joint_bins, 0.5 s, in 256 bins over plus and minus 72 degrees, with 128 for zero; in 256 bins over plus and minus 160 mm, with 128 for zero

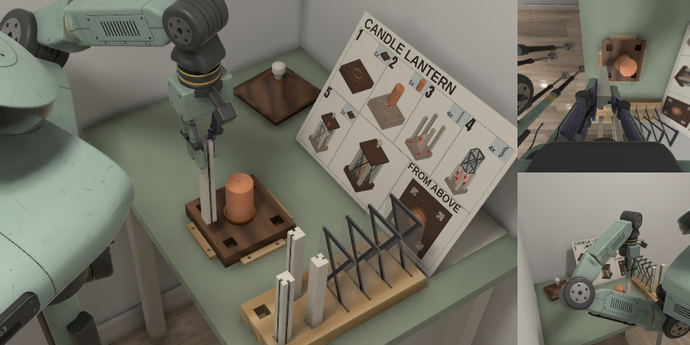R joints -54 110 43 125 43 111 25, 468 -74 1043, 0 -1 -100, 92 -40 0, 19. Torso joints 568. Base. Camera -184 -612 1855, 58 39 -72, 56 -83 0

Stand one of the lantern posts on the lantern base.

110 128 139 127 137 122 153 0 128 128 128 128
